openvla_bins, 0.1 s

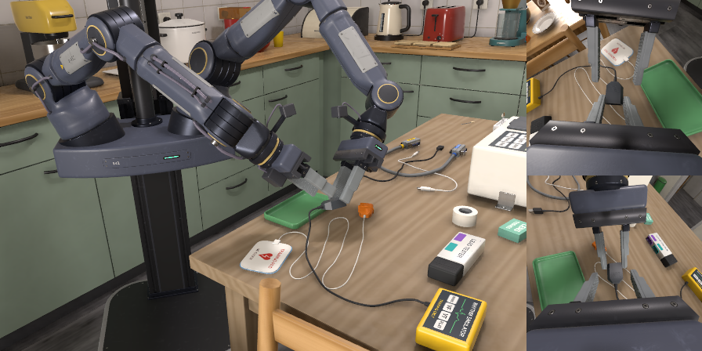R 111 28 920, 77 55 32, 39 -1 -92, 58. L 154 41 937, -43 88 -18, -38 0 92, 32. Camera 474, -5 -92 -38

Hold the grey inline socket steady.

131 133 129 128 128 128 134 128 128 128 128 128 128 1
